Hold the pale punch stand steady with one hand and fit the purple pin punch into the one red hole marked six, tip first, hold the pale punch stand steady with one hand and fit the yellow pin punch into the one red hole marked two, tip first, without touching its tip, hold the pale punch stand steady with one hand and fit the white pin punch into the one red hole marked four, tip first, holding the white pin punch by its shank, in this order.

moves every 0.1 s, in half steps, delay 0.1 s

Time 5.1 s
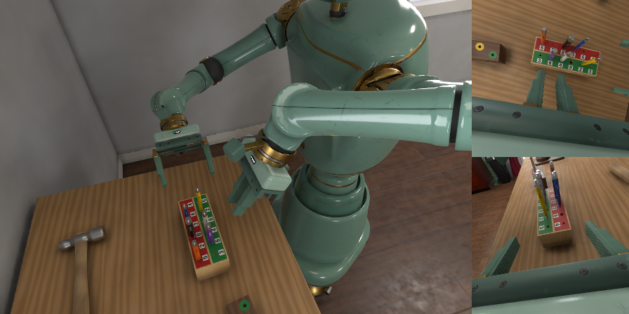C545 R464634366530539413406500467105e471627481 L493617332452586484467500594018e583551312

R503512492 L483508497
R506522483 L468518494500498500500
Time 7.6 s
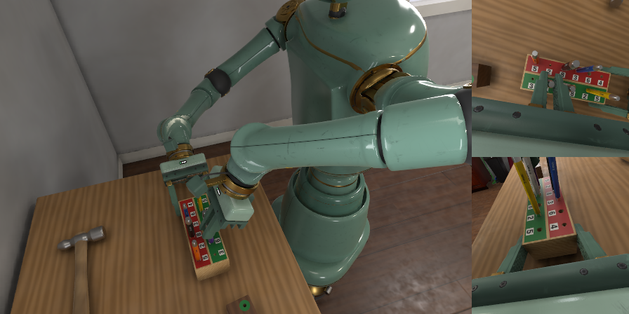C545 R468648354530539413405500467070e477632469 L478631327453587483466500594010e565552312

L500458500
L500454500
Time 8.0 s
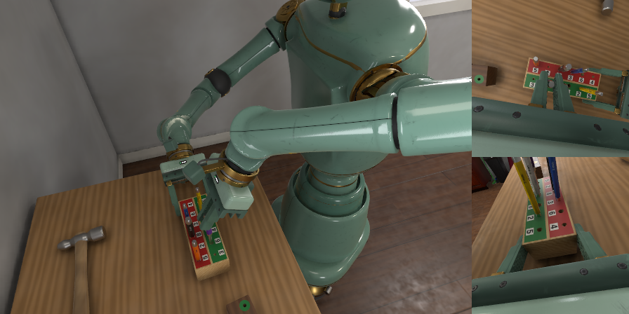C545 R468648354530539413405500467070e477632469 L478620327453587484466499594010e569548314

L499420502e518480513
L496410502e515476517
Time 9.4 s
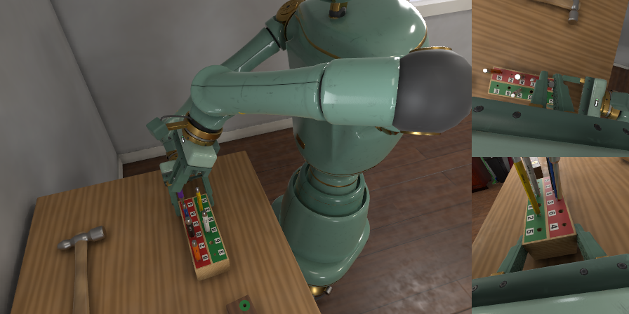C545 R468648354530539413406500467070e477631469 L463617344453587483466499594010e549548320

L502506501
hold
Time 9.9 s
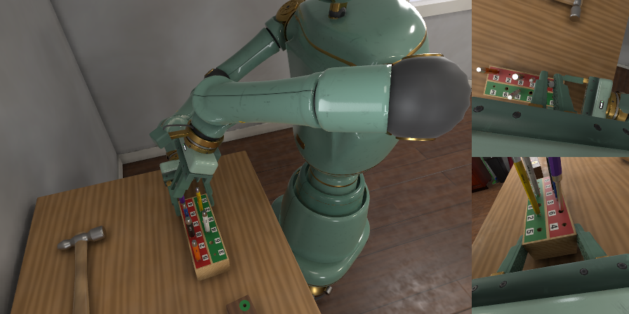C545 R468648354530539413406500467070e477632469 L463620344453587484466499594010e548549319

L503504499
L502508501
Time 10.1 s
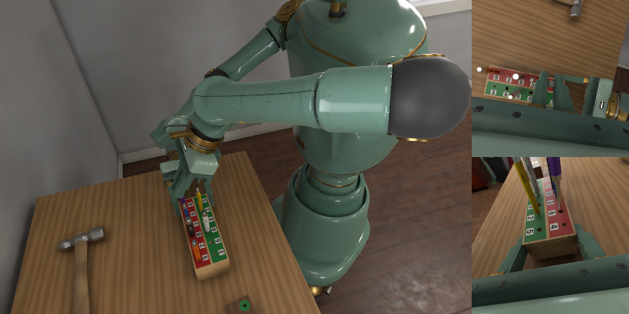C545 R468648354530539413406500467070e477632469 L463620344453587484466499594010e548549319

L502510501
L502508501
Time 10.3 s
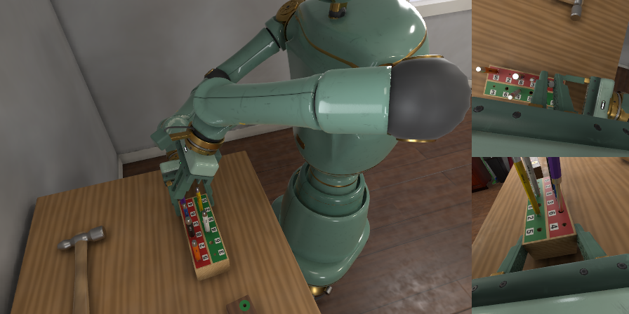C545 R468648354530539413406500467070e477632469 L463621344453587484466499594010e548550319

L502504501
hold
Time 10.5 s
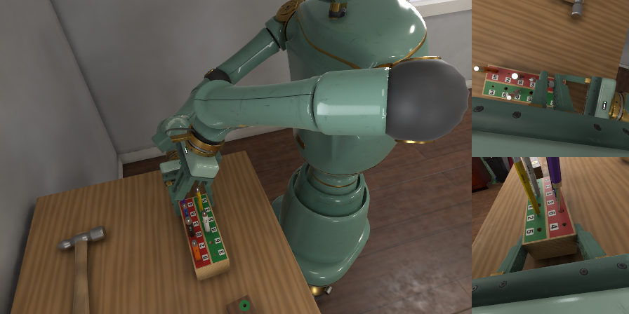C545 R468648354530539413406500467070e477632469 L463622344453587484466499594010e547550319

hold
hold
hold
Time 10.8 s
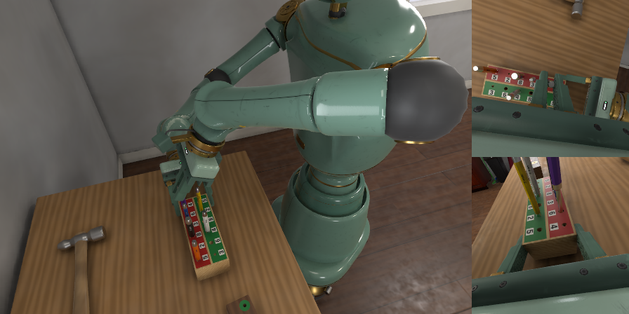C545 R468648354530539413406500467070e477632469 L463622344453587484466499594010e547550319

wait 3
L503508502
L503518502
L502528501
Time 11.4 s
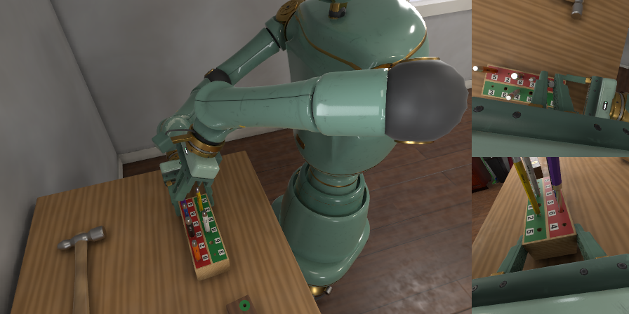C545 R468648354530539413405500467070e477632469 L463623344453587483466499594010e547550319

L502530501
L503528502e491520492
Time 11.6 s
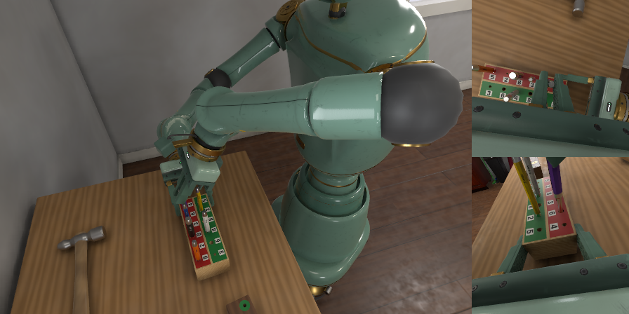C545 R468648354530539413405500467070e477632469 L463627344453587483466499594010e545552319

L503524502e493524489
L502514501
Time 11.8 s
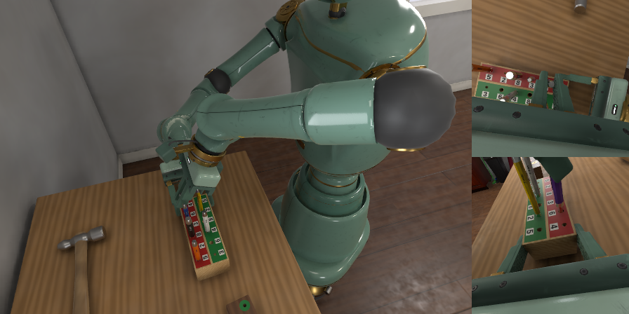C545 R468648354530539413405500467070e477632469 L463630344452586483466500594010e545554317

hold
hold
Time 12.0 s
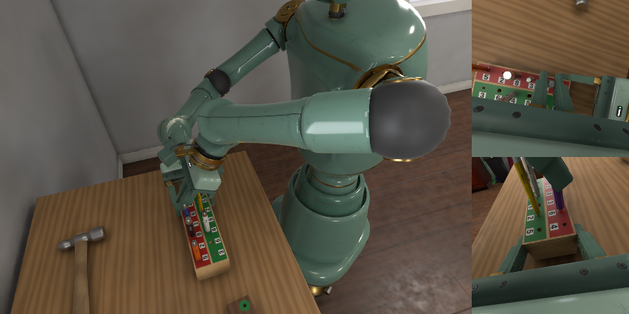C545 R468648354530539413405500467070e477632469 L463631344453586483466500594010e544555317

L503500499500500500510
L503500499500500500506
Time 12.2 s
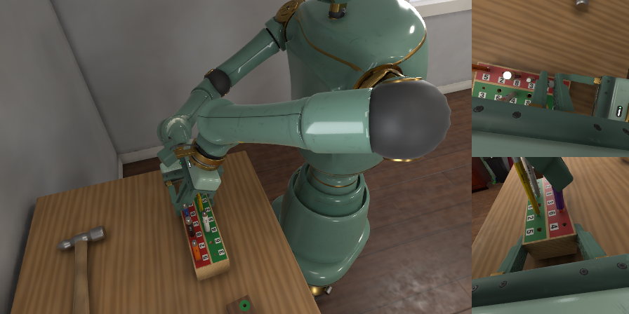C545 R468648354530539413405500467070e477632469 L463631344453586483466500594014e544555317

hold
L502498501
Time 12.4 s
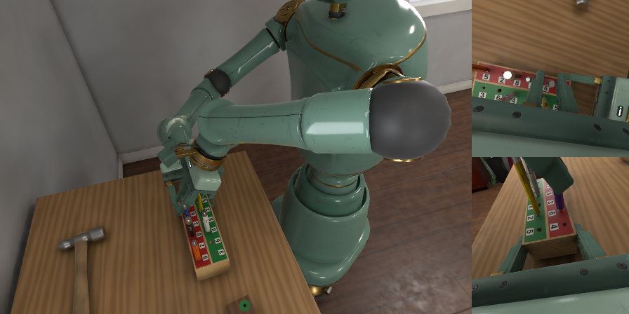C545 R468648354530539413405500467070e477632469 L463631344453586483466500594016e544555317

L502490501
L502474501
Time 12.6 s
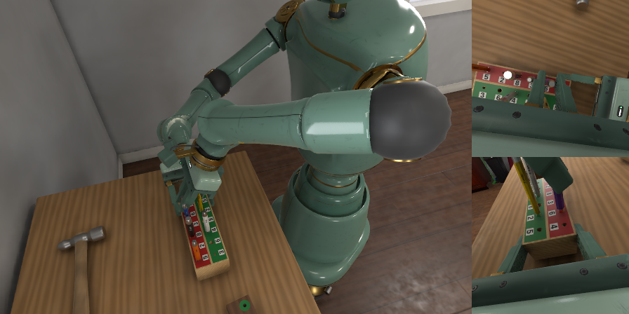C545 R468648354530539413405500467070e477632469 L463631344453587483466500594016e545555317

L500452500
L500432500
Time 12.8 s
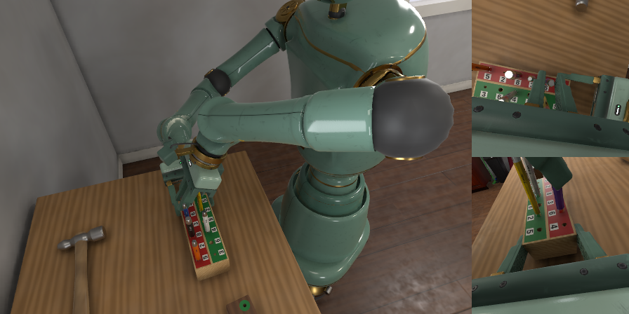C545 R468648354530539413405500467070e477632469 L464628344453587483466500594016e546553318

L511428505498500503500
L532438513495500511500
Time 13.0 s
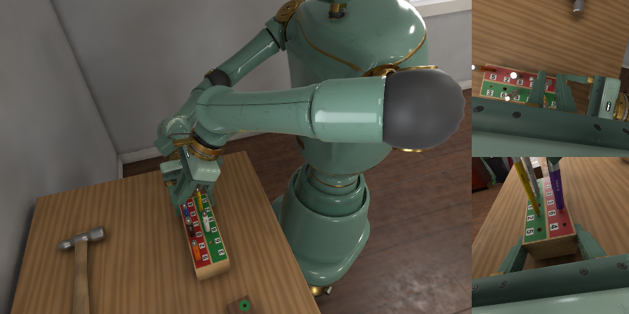C545 R468648354530539413405500467070e477632469 L463623344453586483466499594016e548551318

L541474514493500515500e541494488
L536518511494500513500
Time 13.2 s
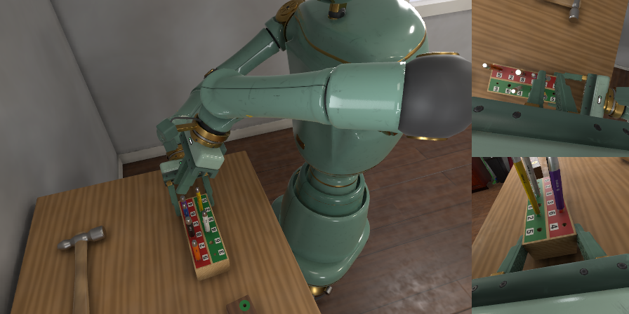C545 R468648354530539413405500467070e477632469 L468615346448583482466500594016e554548317

R500498500 L522552507497500508500
L511564505
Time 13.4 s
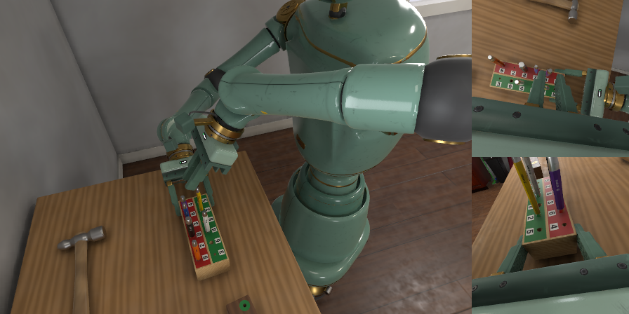C545 R468648354530539413405500467070e477632469 L470617346445581480466500594016e555549317

L505560503
L502548501
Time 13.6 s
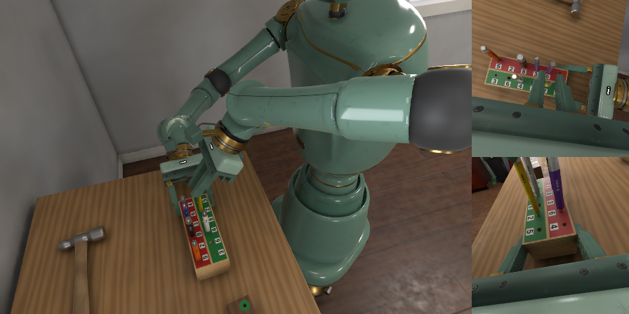C545 R468648354530539413406500467070e477632469 L471625347444581480466500594016e552552316

L502532501
L502514501
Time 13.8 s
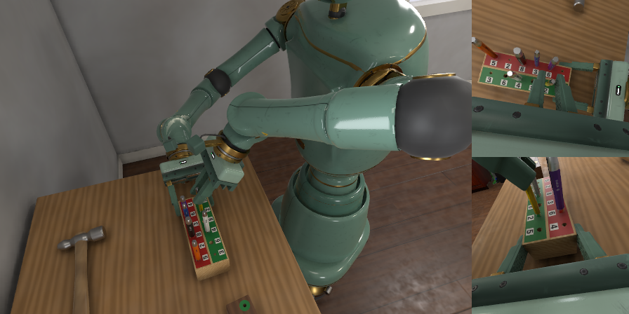C545 R468648354530539413406500467070e477632469 L471629347444581480466500594016e551553315

hold
hold
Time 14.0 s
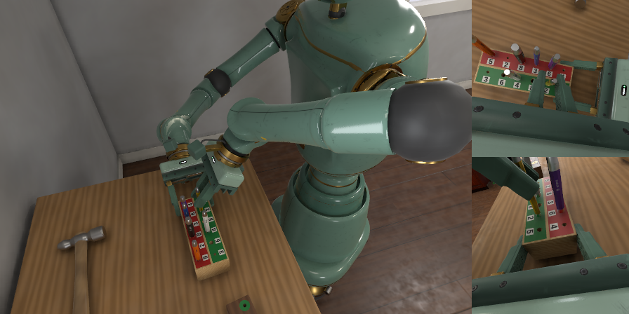C545 R468648354530539413406500467070e477632469 L471631347444581480466500594016e550554315

L502498501500500500484
hold
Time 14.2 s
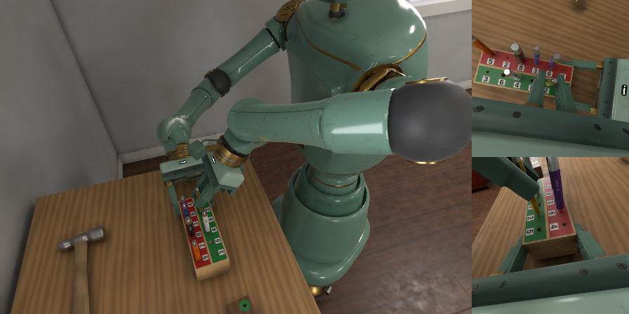C545 R468648354530539413406500467070e477632469 L471631347444581480466500594009e550554315

hold
hold
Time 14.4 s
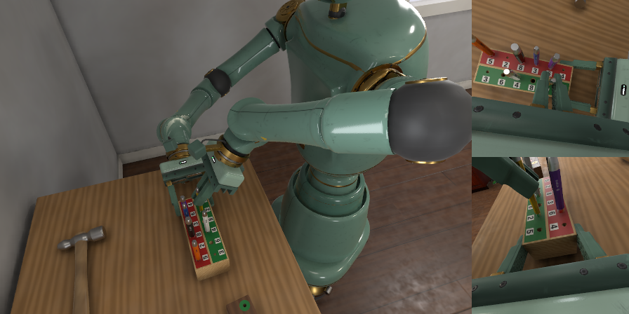C545 R468648354530539413406500467070e477632469 L471631347444581480466500594007e550554315

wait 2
L500484500
L500468500e513494499
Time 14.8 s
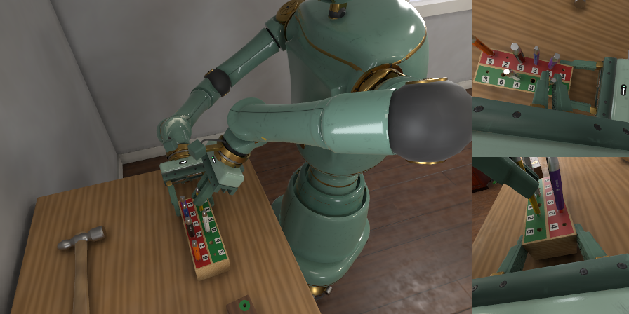C545 R468648354530539413406500467070e477632469 L471631347444581480466500594007e550554315

L500454500e519486500
L500448500
